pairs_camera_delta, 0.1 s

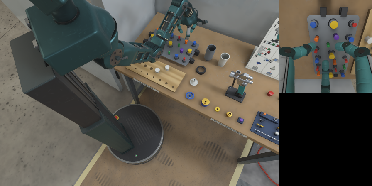R 287 -366 1058, 13 42 90, -89 46 -9, 50, tips 0 -33 152, 29 17 153, -28 16 153. Base. Camera 981, -13 -42 -90

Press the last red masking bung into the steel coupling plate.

done
